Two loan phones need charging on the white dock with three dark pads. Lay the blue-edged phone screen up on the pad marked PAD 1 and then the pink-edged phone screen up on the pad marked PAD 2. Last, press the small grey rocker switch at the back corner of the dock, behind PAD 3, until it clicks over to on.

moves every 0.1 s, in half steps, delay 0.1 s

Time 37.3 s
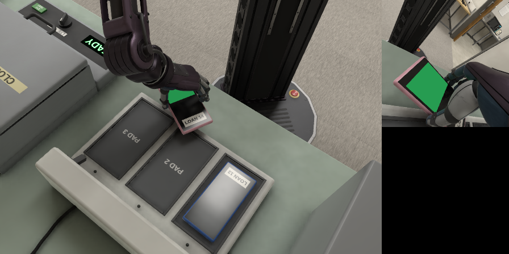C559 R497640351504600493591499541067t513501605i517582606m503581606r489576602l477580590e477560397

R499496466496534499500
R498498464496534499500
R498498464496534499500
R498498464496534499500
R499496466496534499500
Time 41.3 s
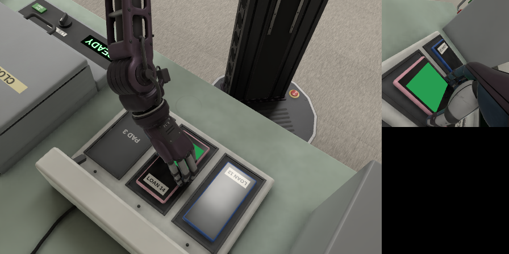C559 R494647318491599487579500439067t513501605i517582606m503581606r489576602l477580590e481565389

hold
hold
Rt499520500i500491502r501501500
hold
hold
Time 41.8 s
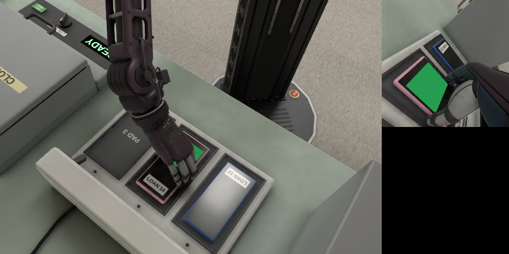C559 R494647319491599487579499439067t513501605i517582606m503581606r490576602l477580590e481565389

R502500501t499510500i500496501m500494500
Rt501500500i500501500m500501500r499500500
Rt500498500i500502499m500502500r499502500l500502499
Rt500497500i500503499m500503500r499503500l500503499
Rr500503500
hold
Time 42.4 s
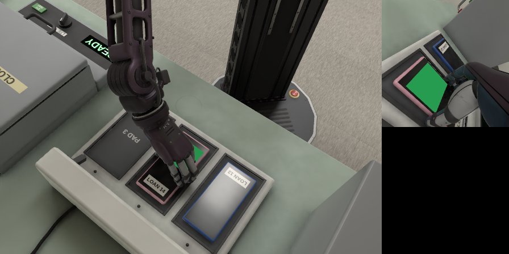C559 R494648318491599487579499439070t513501605i517583606m503583606r489579602l477581589e482565389

Rt500497500
Rt500496500m500502500
Rt500495500i500503499
hold
Rt500494499
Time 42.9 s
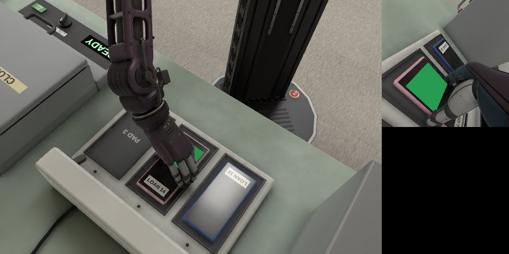C559 R494647318491599487579499439070t513501606i517584606m503583606r489580602l477583589e482565389

R502498501t500493498i500503499m500503500
R502494501
R502490501t501492498
R501480503t500492498m500500499
R503474502t500497500i501500500r500506500l500503499
R502466501
R502462501t499500500
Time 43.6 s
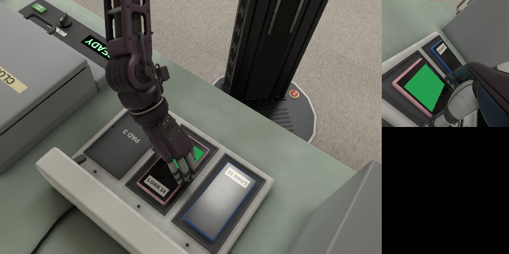C559 R493644319491599487579500439079t513493604i517585606m503585605r489581602l477583588e481563390

R502460501
R504464501i500502499
R503478502
R502490501
R502498501
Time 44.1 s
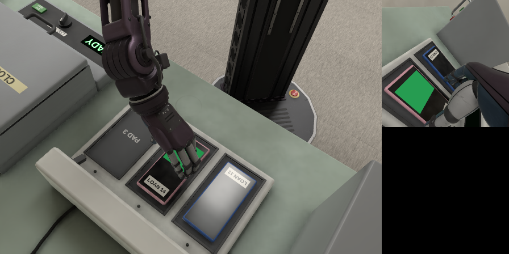C559 R494636319491599487579500439078t512493604i518582606m503585605r489585602l477584588e479559393

Ri500504499
hold
Rt504502501i500505498m500501500
Rt527518501i501514494m500508500r500503499
Rt547543491i503522489m500520497r499510497l498505497
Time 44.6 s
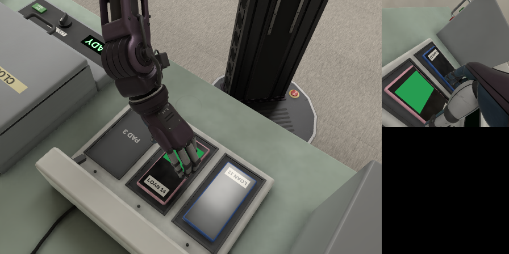C559 R494636319491599487579500439079t514494605i517585606m503586605r489586602l477584588e479559393

Rt546565474i504532479m500533489r498526489l494512492
Rt518574461i504528478m500530486r497527486l491516487
Rt490559465i503517485m500520487r497520488l491517485
Rl495509490
Rt487512494i501500500m501502498
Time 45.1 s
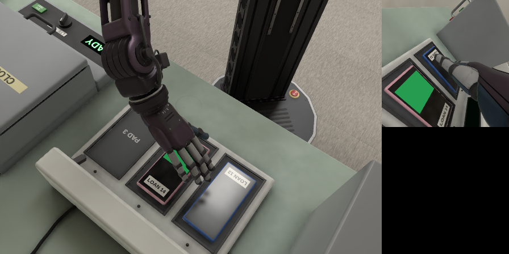C559 R494636319491599487579500439026t554583564i522619583m503624590r486616588l468601575e479559393

Rt494499504i501496504m501479513r500493505l499500500
Rt494491511i501485513m501433511r502458515l501482511
Rt488486514i502482514m501412478r505422494l509446508
Rt481484511i501480513m501432455r506425461l514432481
Rm501471456r502456448l511449461
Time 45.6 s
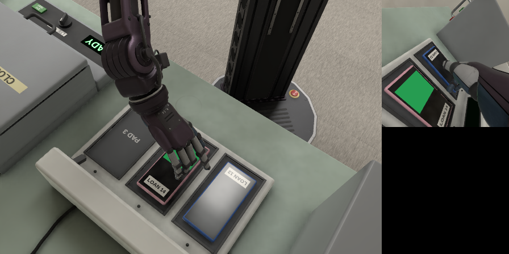C559 R494636319491599487579500439000t537573577i524601598m504537578r491542586l475550584e479559393

Ri500491504m500496479r500489464l507481463
Rr501500490l503499482
Rt499498501m500500495r500500496l501501494
R499496502501500503500m500501496
R494492501500496507500t500498500
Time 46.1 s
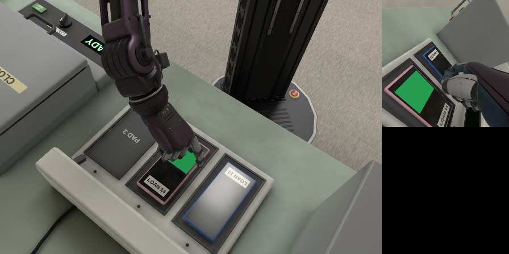C559 R493636319491599487579500439000t528567579i524593602m505533556r491531551l482531546e479559393

R489488502499492512500t500499500
R486486500498488513500
R483486500499486516500
R481486499500484517500
R480486501499482519500
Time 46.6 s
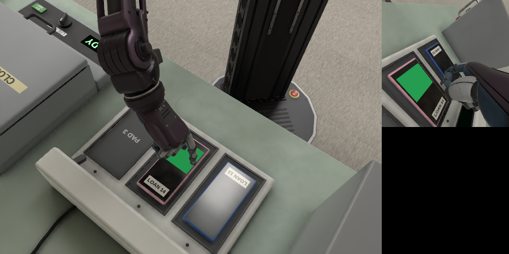C559 R489633318480597485584509447000t528566579i524593602m505534554r491531549l482531546e478557393

R480486501501482520500
R476486503500482522500
R477486501499480523500
R476486503499478526500
R476486500499478526500
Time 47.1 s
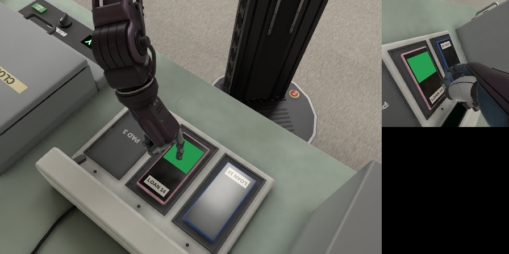C559 R482630318465592480589526462000t528566579i524593602m505534554r491531549l482531546e478555393

R474488502499478526500
R474488502499476526500
R476490503500476529500
R476490503500474529500
R476492503500474529500
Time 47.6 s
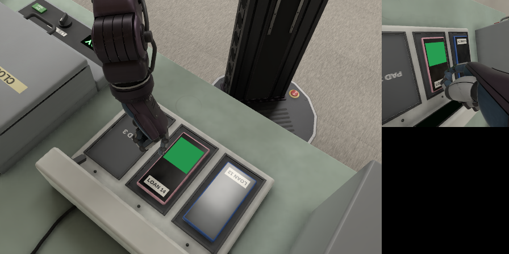C559 R475627318450582471587546480000t528566579i524593602m505534554r491531549l482531546e478553393

R476492503500474529500e497488501
R478492504499476530500
R479494505499474530500
R479498505498474528500
R479498505498474528500
